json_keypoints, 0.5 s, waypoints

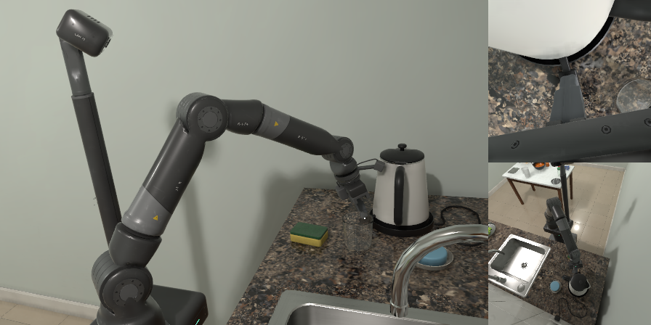R 541 489 51, 29 16 -94, 48 -88 0, 0. Camera 669 -656 657, -37 86 -35, 93 35 -10
{"arm": {"points": [505.6, 469.1, 164.2, 536.0, 497.3, 51.2, 545.6, 479.8, 51.2]}}

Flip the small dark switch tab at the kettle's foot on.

{"arm": {"points": [456.6, 442.0, 275.0, 474.6, 492.2, 162.1, 508.2, 431.5, 161.7]}}
